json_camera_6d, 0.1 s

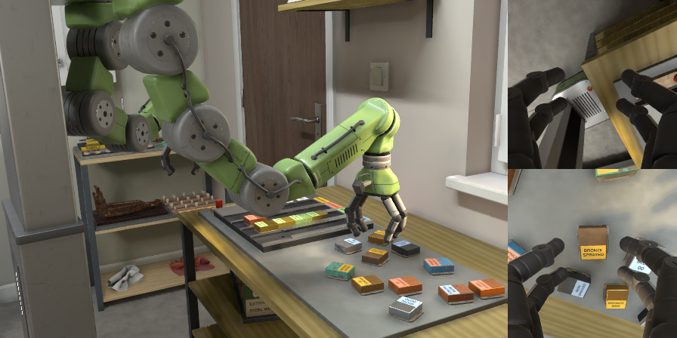R 272 140 1173, 4 97 23, -78 -11 62, 57, tips 19 -37 146, 18 37 147, -18 37 147, -18 -37 147. L -222 2 1641, 4 97 23, 100 -3 -6, 58, tips 18 38 147, 18 -37 147, -18 -37 147, -18 36 147. Base. Camera 498, -4 -97 -23
{"right": {"position": [0.272, 0.140, 1.173], "rotation": [-0.624, 0.204, -0.754, -0.780, -0.112, 0.615], "gripper": 0.057, "thumb": [0.019, -0.037, 0.146], "index": [0.018, 0.037, 0.147], "middle": [-0.018, 0.037, 0.147], "ring": [-0.018, -0.037, 0.147]}, "left": {"position": [-0.222, 0.002, 1.641], "rotation": [0.051, -0.231, 0.972, 0.998, -0.031, -0.060], "gripper": 0.058, "thumb": [0.018, 0.038, 0.147], "index": [0.018, -0.037, 0.147], "middle": [-0.018, -0.037, 0.147], "ring": [-0.018, 0.036, 0.147]}, "base": [0.000, 0.000, 0.000]}

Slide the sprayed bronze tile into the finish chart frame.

{"right": {"position": [0.273, 0.153, 1.177], "rotation": [-0.624, 0.203, -0.755, -0.780, -0.113, 0.615], "gripper": 0.058, "thumb": [0.019, -0.036, 0.146], "index": [0.018, 0.036, 0.147], "middle": [-0.018, 0.037, 0.147], "ring": [-0.018, -0.037, 0.147]}, "left": {"position": [-0.221, 0.002, 1.642], "rotation": [0.052, -0.230, 0.972, 0.998, -0.029, -0.060], "gripper": 0.058, "thumb": [0.018, 0.037, 0.147], "index": [0.018, -0.037, 0.147], "middle": [-0.018, -0.037, 0.147], "ring": [-0.018, 0.037, 0.147]}, "base": [0.000, 0.000, 0.000]}
